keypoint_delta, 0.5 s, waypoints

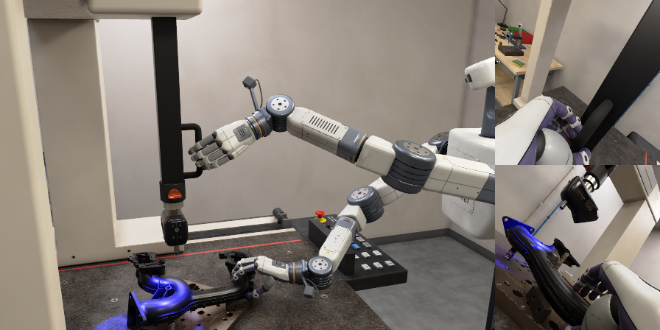R -18 661 1121, -76 64 8, -64 -77 7, 49, tips 15 15 124, 21 79 125, 4 80 125, -12 81 122, -27 83 109. L -122 245 1038, -81 50 30, 35 0 94, 21, tips 16 -29 123, 21 -65 125, 4 -67 125, -12 -69 122, -27 -71 109. Base. Camera 718, 0 26 97, 100 1 0

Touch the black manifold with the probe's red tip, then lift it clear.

R500500499484482503515518500t500511500i500488500m500487500r500487500l500487500 L500501499498499498501500507t500500500i500502500m500505501r500506500l500506500 B500500500
